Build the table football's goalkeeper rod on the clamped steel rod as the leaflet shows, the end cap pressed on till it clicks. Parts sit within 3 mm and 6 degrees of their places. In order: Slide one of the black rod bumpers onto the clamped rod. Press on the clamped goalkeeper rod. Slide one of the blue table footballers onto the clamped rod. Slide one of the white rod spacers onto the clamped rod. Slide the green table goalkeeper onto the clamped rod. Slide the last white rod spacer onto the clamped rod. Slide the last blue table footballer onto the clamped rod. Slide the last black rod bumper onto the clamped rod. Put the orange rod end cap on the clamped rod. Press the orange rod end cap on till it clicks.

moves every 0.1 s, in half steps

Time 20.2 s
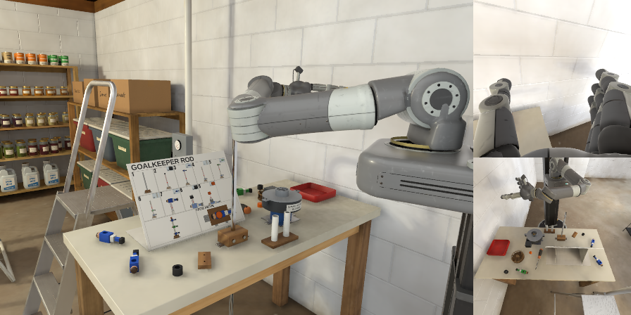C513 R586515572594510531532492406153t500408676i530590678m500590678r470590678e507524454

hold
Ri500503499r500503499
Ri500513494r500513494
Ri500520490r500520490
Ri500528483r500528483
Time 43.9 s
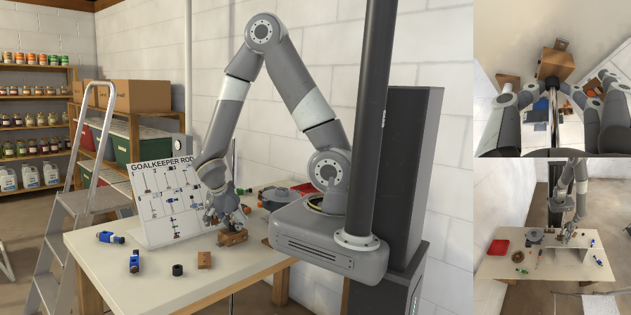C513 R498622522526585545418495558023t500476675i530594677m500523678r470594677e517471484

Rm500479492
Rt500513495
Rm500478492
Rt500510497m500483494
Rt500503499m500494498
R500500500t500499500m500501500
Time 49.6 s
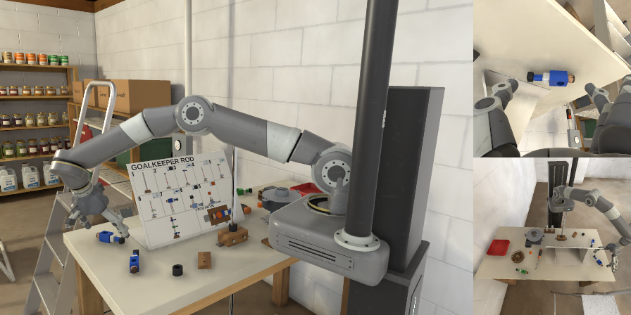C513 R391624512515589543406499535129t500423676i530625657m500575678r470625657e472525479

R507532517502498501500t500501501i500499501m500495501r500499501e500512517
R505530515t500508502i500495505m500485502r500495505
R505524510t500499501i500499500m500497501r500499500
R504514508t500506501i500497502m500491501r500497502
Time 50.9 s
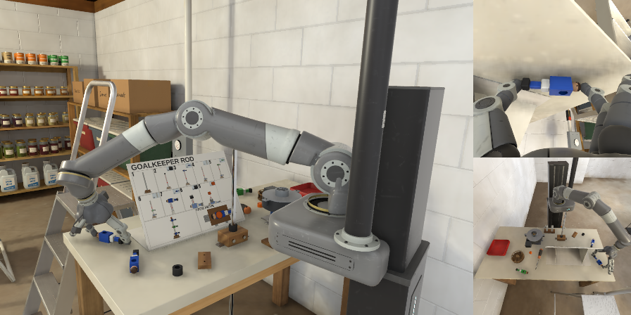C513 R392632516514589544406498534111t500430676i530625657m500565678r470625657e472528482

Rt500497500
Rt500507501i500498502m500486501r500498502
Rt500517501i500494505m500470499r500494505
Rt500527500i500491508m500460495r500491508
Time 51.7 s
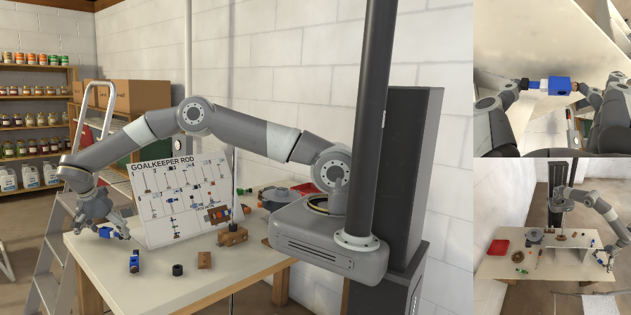C513 R392626516514589544406498533107t500431676i530609669m500561678r470609670e473525482

R500414483500492500500t500515501m500478499
R500400477500490500500t500512501m500481500
R502398475498486499500t500510501i500497502m500483500r500497502
R507398481499484497500i500496502m500485500r500496502
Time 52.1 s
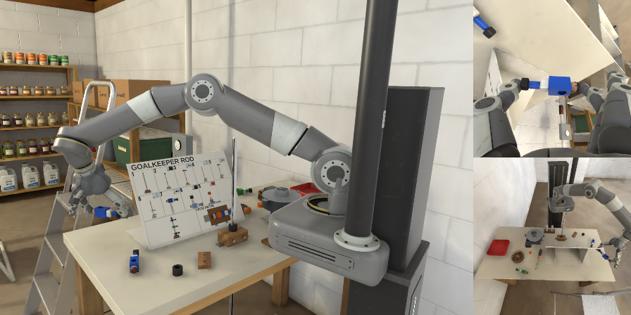C513 R392604511509589544403498524108t500431676i530607671m500562678r470607671e478511479

R513396488501482498500t500509501m500486500e539432499
R516396497500480500500i500498501r500498501
R521398507500478500500i500496502r500496502
R527400520500476500500
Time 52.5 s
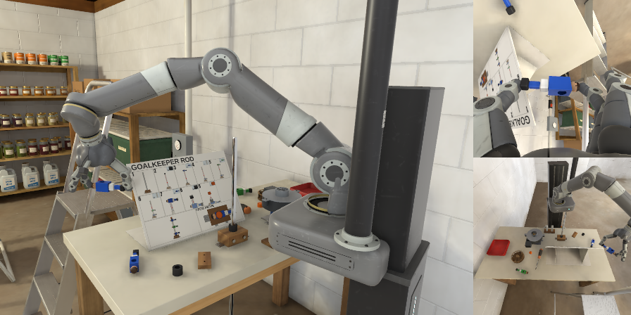C513 R396581511501589546400498507108t500431676i530602673m500562678r470602673e488495480

R530404530501474498500t500511501i500496502m500484500r500496502
R534408540499474497500i500497501r500497501
R538414548498474499500
R543422558500474500500t500513501i500497501m500481500r500497501
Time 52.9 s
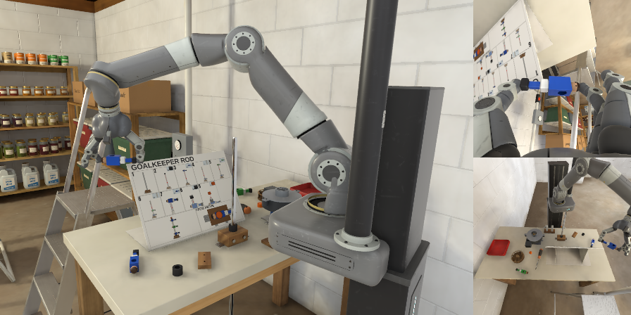C513 R404562520492589545401498486108t500431676i530598675m500562678r470598675e503480483

R547430564500474500500t500519501m500472498
R550438569500474500500t500526500m500461495
R552444574500474500500t500527500i500498501m500460495r500498501
R555448577501474498500m500460495
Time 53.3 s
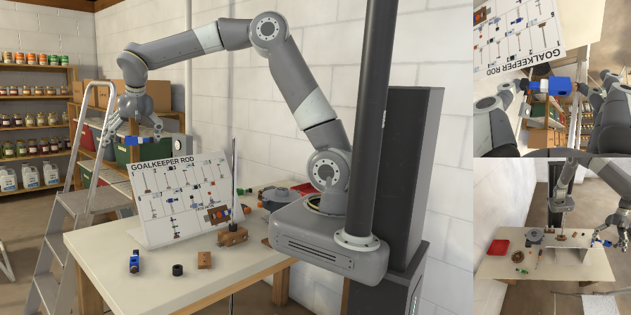C513 R415548536483589543406498466107t500431676i530596676m500561678r470596676e520471486

R555452577499476497500
R554454579498476499500
R556454582500476500500e558482517
R558458580500476500500e553486517
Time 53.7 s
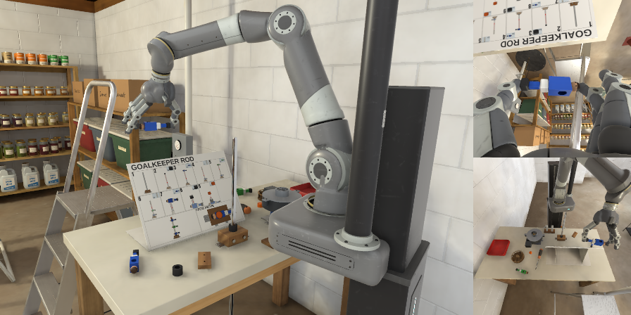C513 R427538553476589538414499449107t500431676i530595676m500561678r470595676e533466489

R558464580500476500500e546492514
R555472577500480500500
R553484572500484500500
R542496555500490500500
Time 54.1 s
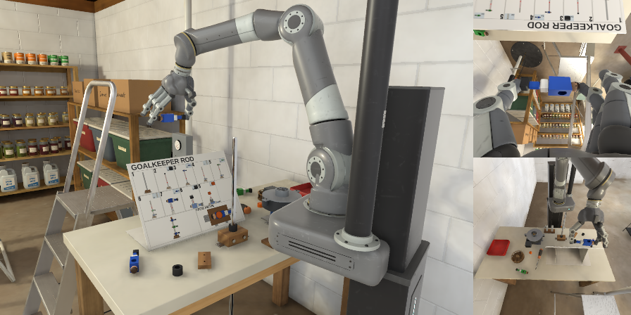C513 R439533570470589534423498437107t500431676i530595676m500561678r470595676e541465492

R530504536
R517506519
R507504509
R502502505
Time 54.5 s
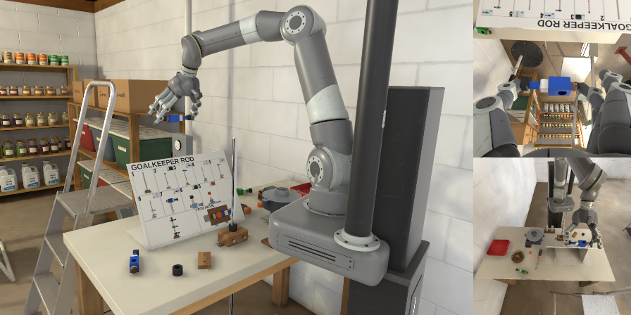C513 R442534574470589534423498436107t500431676i530595676m500561678r470595676e543465493

hold
R500500500500498500500
hold
hold
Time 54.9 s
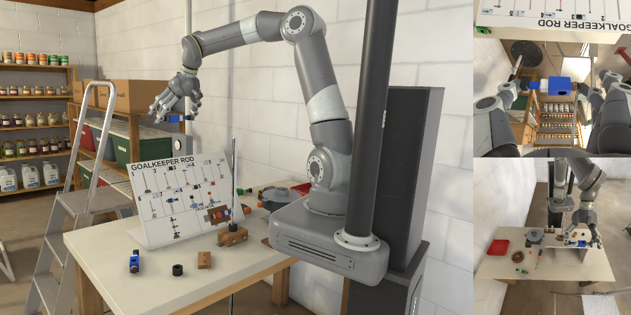C513 R442534574470589534423498436107t500431676i530595676m500561678r470595676e543465494

hold
B497500500
B489500500
B478500500
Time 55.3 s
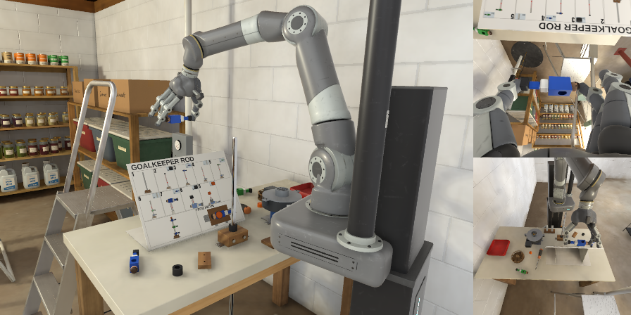C513 R444535572470589534423498436107t500431676i530595676m500561678r470595676e545465492

B467500500
R503496497 B457500500
B449500500
B443500500
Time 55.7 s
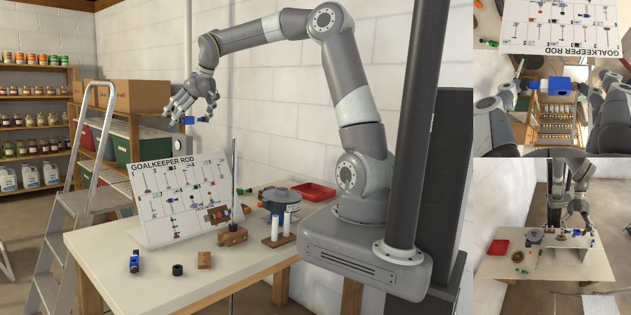C513 R460534560470589534423498436107t500431676i530595676m500561678r470595676e559465481

B438500500
B436500500
B436500500
B438500499
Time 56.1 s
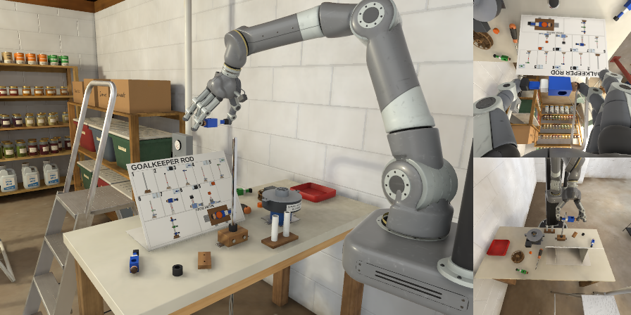C513 R482534542470589534423498436107t500431676i530595676m500561678r470595676e581465464

B442500499
B449500499
B457500500
B466500500
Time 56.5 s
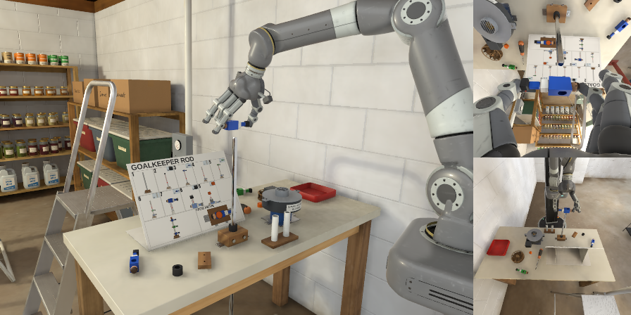C513 R499534529470589534423498436107t500431676i530595676m500561678r470595676e599465449

B476500500
B488500500
hold
hold
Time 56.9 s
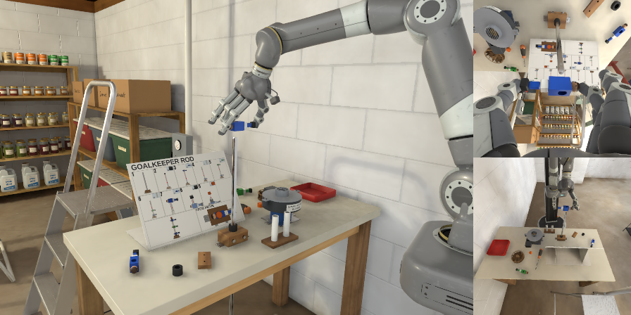C513 R503534526470589534423498436107t500431676i530595676m500561678r470595676e604465445

hold
hold
R501510498499496502500
R499520497499494502500
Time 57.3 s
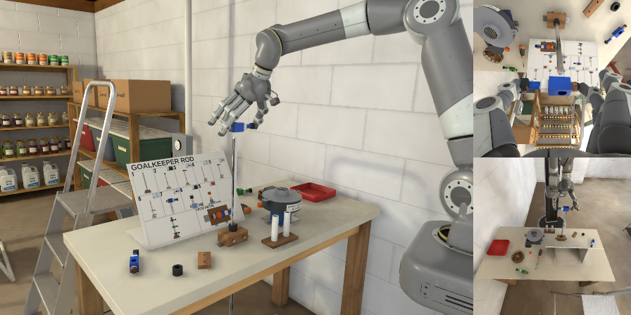C513 R503536526469589533424498435107t500431676i530595676m500561678r470595676e604465445

R501522498497496501500
R501522498
R502524501
R500520500
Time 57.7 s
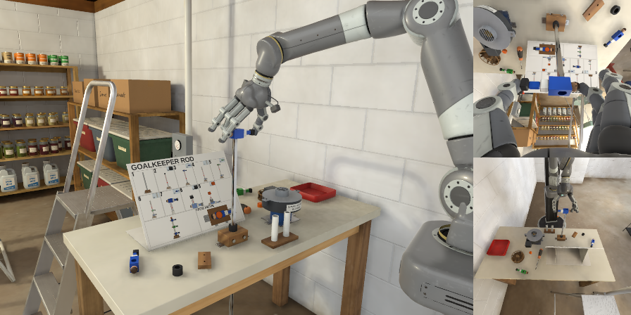C513 R503541526468589532425497434107t500431676i530595676m500561678r470595676e604465446

R500510500
hold
hold
hold
R503522499502498501500
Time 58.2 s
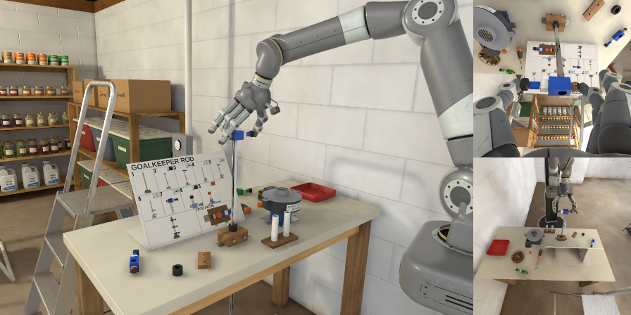C513 R502542526468589532425497434107t500431676i530595676m500561678r470595676e604465447

R503550499
R503578499503500503500
R503596499507500505500
R503604499507500505500
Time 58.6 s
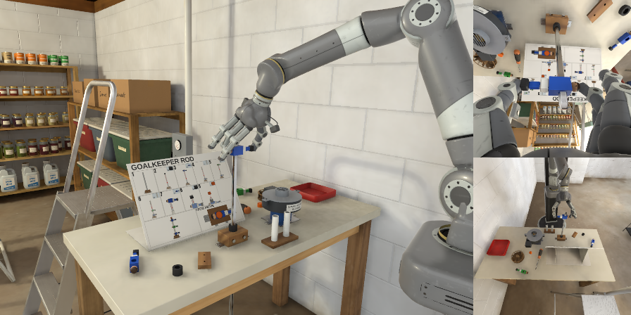C513 R502557526466587535425497433107t500432676i530595676m500561678r470595676e603466448

R503608499504500506500
R503610499503500503500
R503610499
R503610499
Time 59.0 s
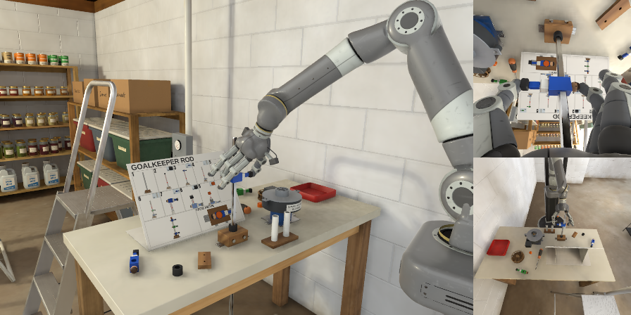C513 R502581526464586537425497434107t500432676i530595676m500561678r470595676e598470453

R503610499
R503608499
R503606499
R503594499
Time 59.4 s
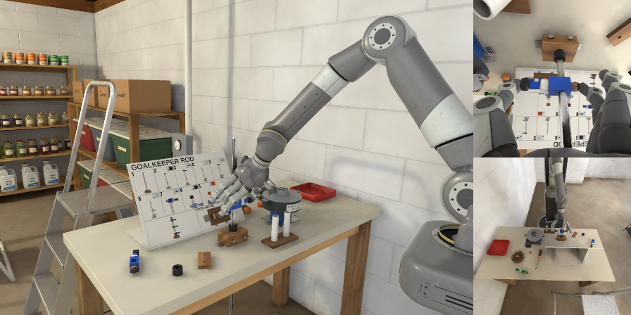C513 R502604526464586537425497434107t500432676i530595676m500561678r470595676e586477458

R503574499
R503550499
R503532499
R503516499
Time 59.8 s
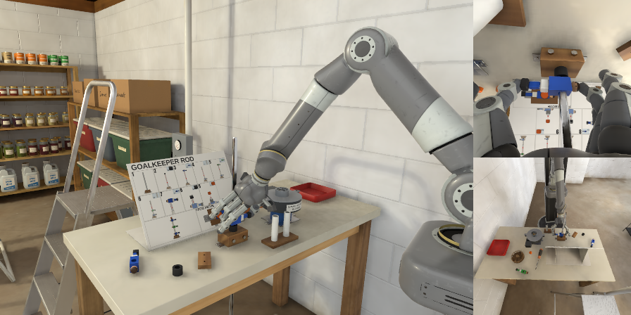C513 R502616526464586537425497434107t500432676i530595676m500561678r470595676e578482459

hold
hold
Rt500513501m500479500
Rt500499500m500499500
Rt500498500m500501500
